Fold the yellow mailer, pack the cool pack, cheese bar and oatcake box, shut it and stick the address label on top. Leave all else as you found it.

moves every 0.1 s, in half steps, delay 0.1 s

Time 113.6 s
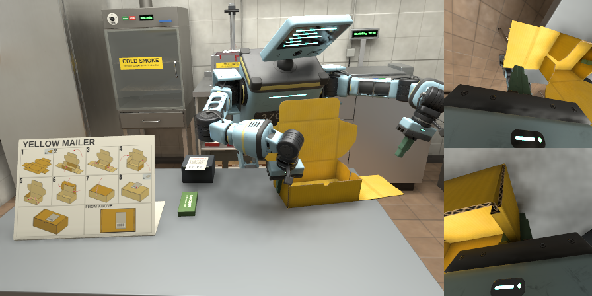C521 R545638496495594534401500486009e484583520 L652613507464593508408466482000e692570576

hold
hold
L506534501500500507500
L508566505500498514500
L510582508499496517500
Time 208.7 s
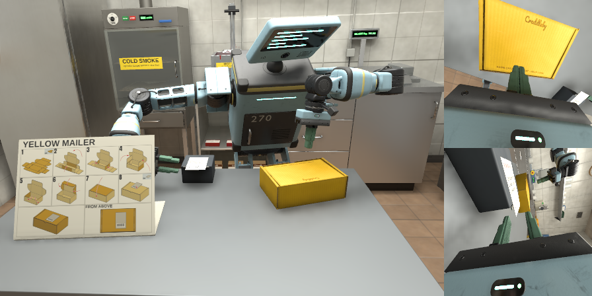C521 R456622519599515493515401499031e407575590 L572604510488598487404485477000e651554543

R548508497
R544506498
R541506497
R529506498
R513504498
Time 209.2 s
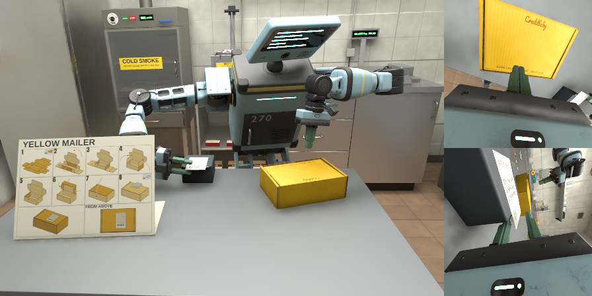C521 R467624519599515493515401499031e407576589 L572604510488598487404485477000e651554543

R503500501
R500500500502500499469
R500500500
hold
hold
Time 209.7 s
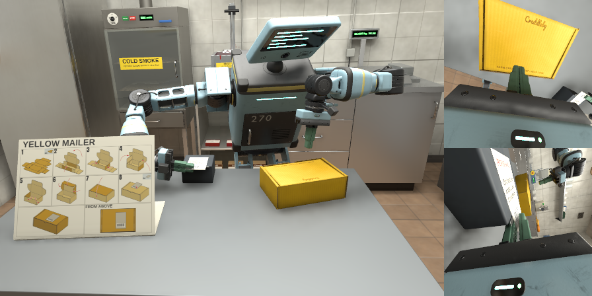C521 R468624519599515493514401498001e407576589 L572604510488598487404485477000e651554543

hold
R500500500498500501500
hold
R498492501
R499480503
R500468507
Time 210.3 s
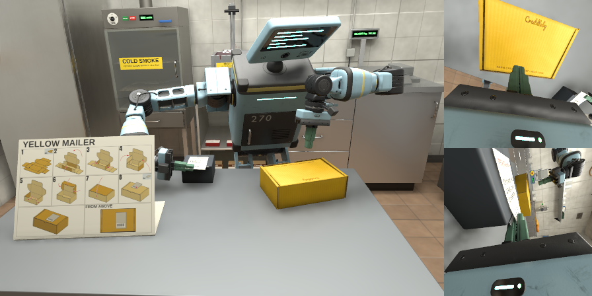C521 R468623519599514493514401499000e407576589 L572604510488598487404485477000e651554543

R500458512
R500456514
R501452516
R502446518e496476531
R503442522
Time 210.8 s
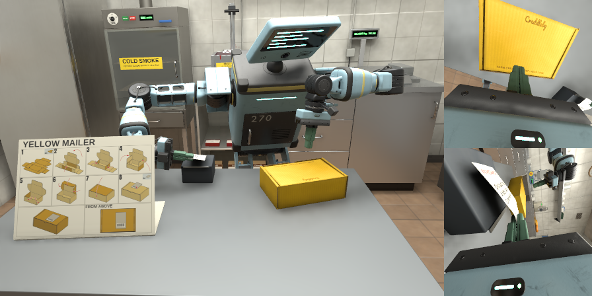C521 R468611522599515493515401499000e406568596 L572604510488598487404485477000e651554543

R502456518
R500480507
hold
hold
R506500498
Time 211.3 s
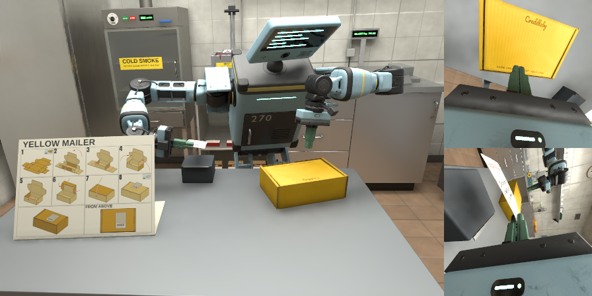C521 R468604525599515493515401499000e406566600 L572604510488598487404485477000e651554543

R542500484497496499500
R580500469496492501500
R601500461493490500500
R602500462493490500500
R602500462493490500500
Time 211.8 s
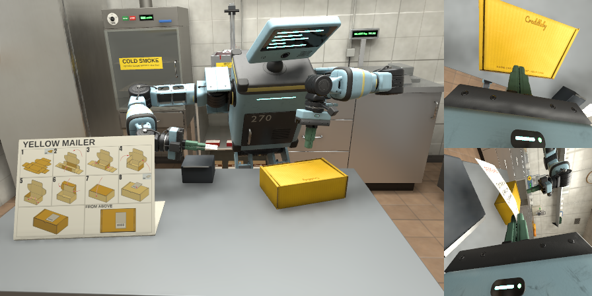C521 R485604518599515498515401504000e407575588 L572604510488598487404485477000e651554543

R601500461494490502500
R601500461494492502500e530544421
R599502462493492500500e537538418
R599502462491492501500
R601504461492490503500
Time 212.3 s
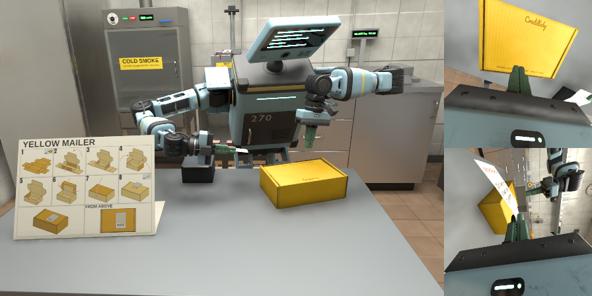C521 R512604508599515507514402512000e416587566 L572604510488598487404485477000e651554543

R601504461494490502500
R600504463493492500500
R600504463493492500500
R599504462493492500500e577512424
R601504461494492502500
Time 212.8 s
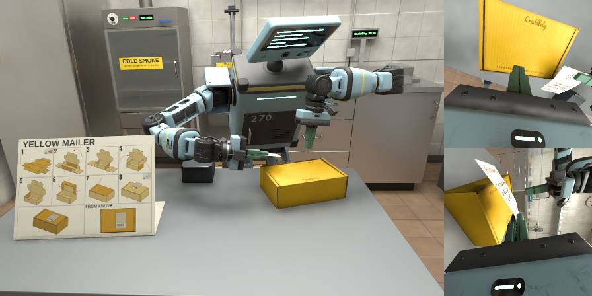C521 R540605498598516515513403519000e435594544 L572604510488598487404485477000e651554543

R593504463494492502500
R558502479496494501500
R519502492
hold
hold
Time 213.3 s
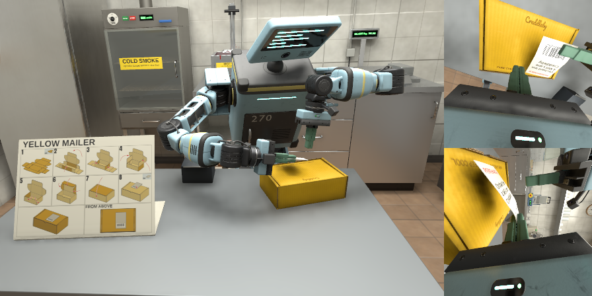C521 R555606492597517520513404524000e447595535 L572604510488598487404485477000e651554543

hold
hold
R503518493 L458520494
R504534488 L419542489
R503542486 L413558487
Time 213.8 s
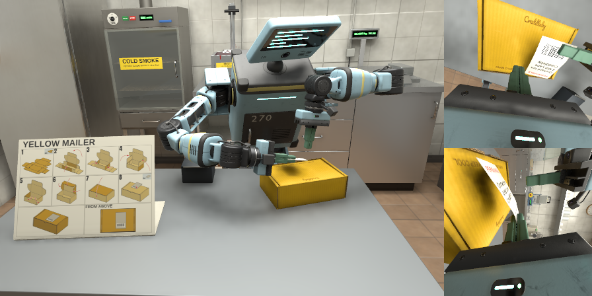C521 R556608492597518519513404524000e448597535 L566607510488598487404485477000e643556539

R503538486 L430560488
R505534490 L455554493
R504530488 L475544495
R503520493 L491534497
L497526499
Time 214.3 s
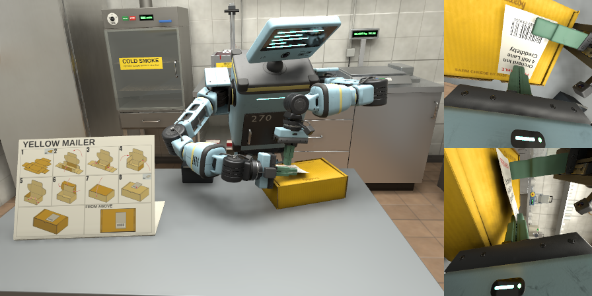C521 R557617488597517519512404524000e452601535 L553621507488598487404486477000e633563535

L500514500
R499500498
hold
R499500498499500503500
L501514502
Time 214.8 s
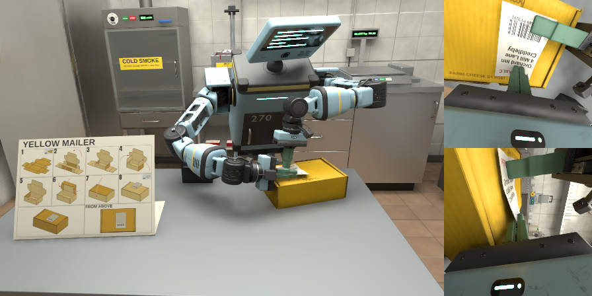C521 R557618488597517519512404524000e452601535 L553621507488598486404485477000e633563535

hold
hold
hold
R501498497500500500512
R501494494
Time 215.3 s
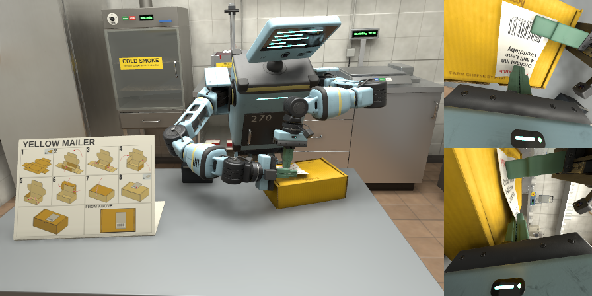C521 R557617488597517519513404524000e452601535 L553621507488598486404485477000e633563535

R504492481
R506492465502500503512
R505484456511500510500
R495480453519502521540 L500508500
R480468458521502532540 L499498496
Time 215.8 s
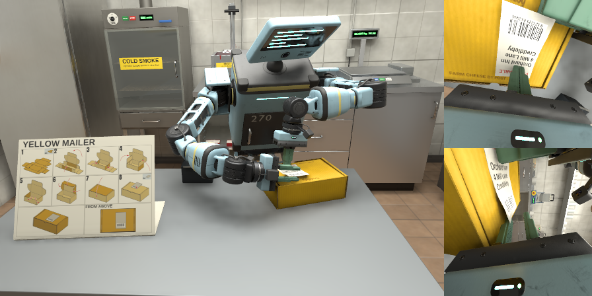C521 R557614481596521520517403519032e458596530 L553622507488598486404485477000e633563535

R460462464516504540531 L502488489
R441460472505502544500 L506490477
R426464479495500547500 L508500471
R421464482488500548500e482410502 L506510480
R424468483489500545500 L502514492
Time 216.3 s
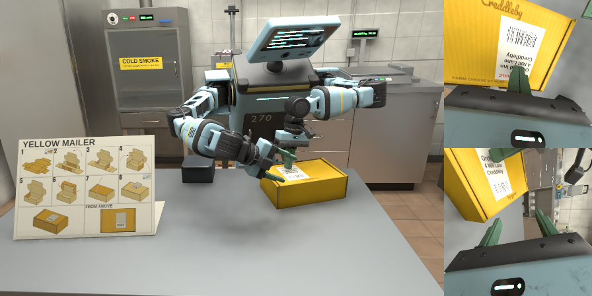C521 R543605473582554520553416512070e456573527 L554621502488598487404485477000e632564535

R452478488492500529500 L500510500
R483496497498500511500 L499506498
R499502498 L499498496
L502488492
L506490480
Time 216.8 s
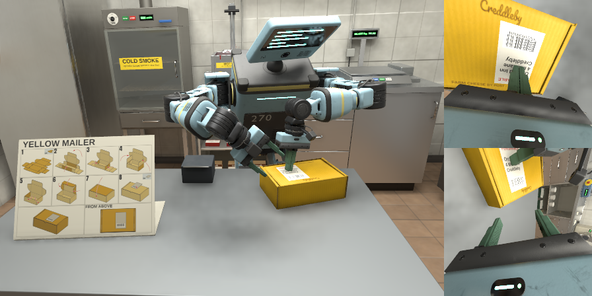C521 R535601471571569517567427516070e455567527 L554621501488598487404486477000e632563535

L508500471
L505512478
L502514492
L500510500
L500506500
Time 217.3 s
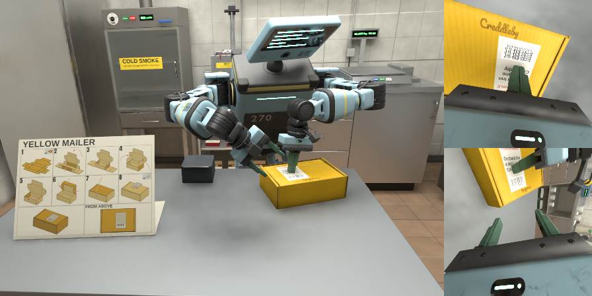C521 R535601471571569517567427516070e456567527 L555622497488598486404485477000e632564534

L499498496
L502488489
L506490477
L508500471
L504510481e494500499
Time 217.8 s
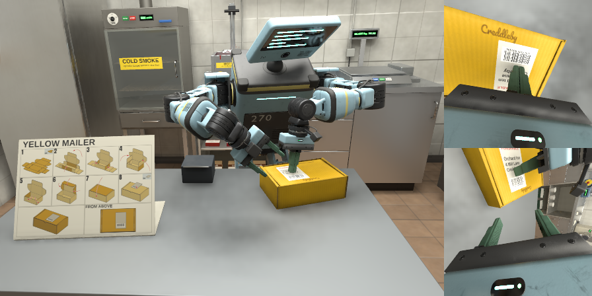C521 R535601471571569517567427516070e456567527 L556620494488598487404485477000e631564534

L500514493
L499510498
L499506498
L501498494
L501490487
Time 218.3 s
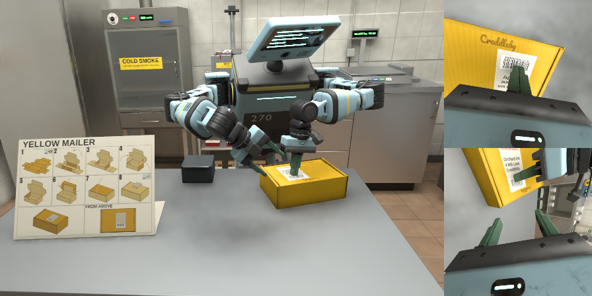C521 R535601471571569517567427516070e456567527 L556621492488598487404486477000e631564534

L505492475
L508498471
L506510480
L502514492
L500512500
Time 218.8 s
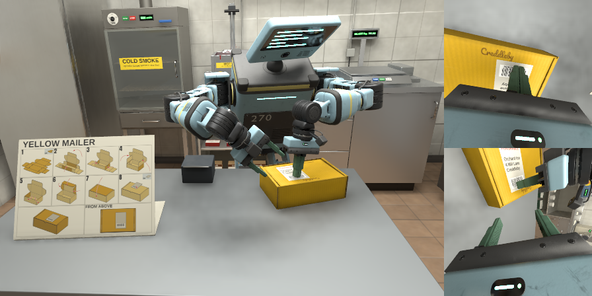C521 R535601471571569517567427516070e456567527 L557621487488598487404486477000e629565534

L500508500
hold
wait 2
R477498515 L504472502
R450494533 L512440507500500500540
R436490542 L536430519500500500540
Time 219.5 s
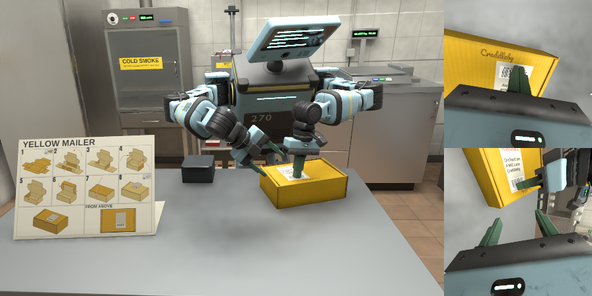C521 R532601473571569517567427516070e450567530 L558617487488598487404485477000e630562534

R439490542 L564446532500500500540
R442490540 L583460539500500500540
R441490538 L588466540501500502537
R440492539 L591468544e587484541
R443492537 L589468545e584480548
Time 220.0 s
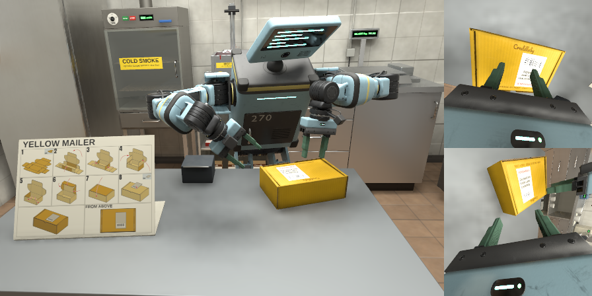C521 R515598484571569516567427516070e434567541 L577605496487598487404485477069e652556543

R466494525 L591470544
L586470540
L555484526
L518494510
L500500500501500497500
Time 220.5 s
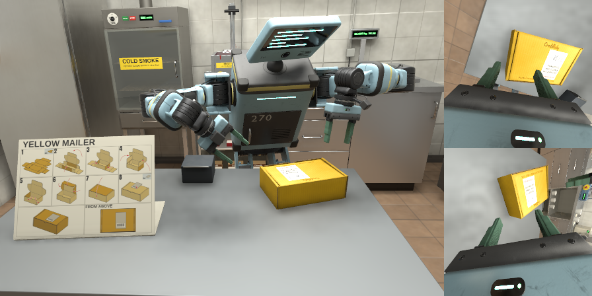C521 R509597488571569517567427516070e430567545 L596598505487598487404484477070e667555553

hold
R500500500
hold
hold
hold
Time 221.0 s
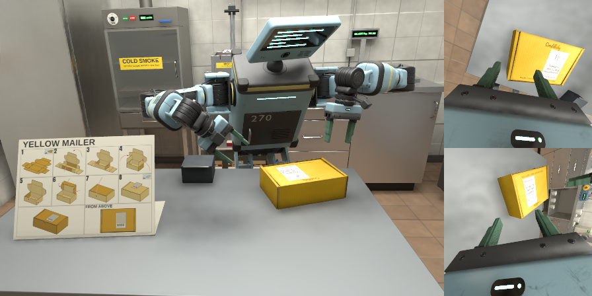C521 R509597488571569517567427516070e430567544 L596598505488598487404485477070e666554553

hold
hold
hold
hold
hold
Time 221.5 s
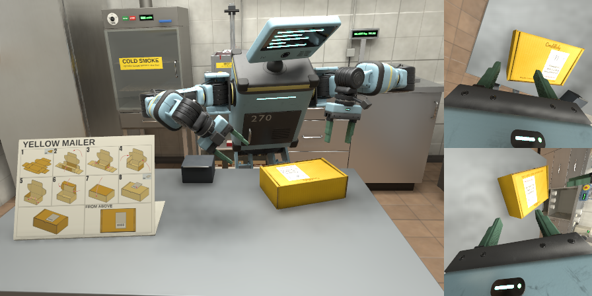C521 R509597488571569517567427516070e430567544 L595598505488598487404485477070e666554553

hold
hold
hold
hold
hold
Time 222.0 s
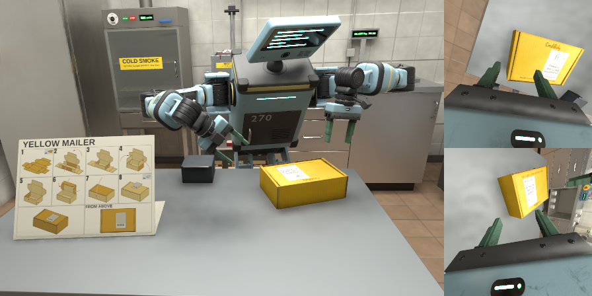C521 R509597488571569517567427516070e430567544 L595598505488598487404485477070e666554553

done
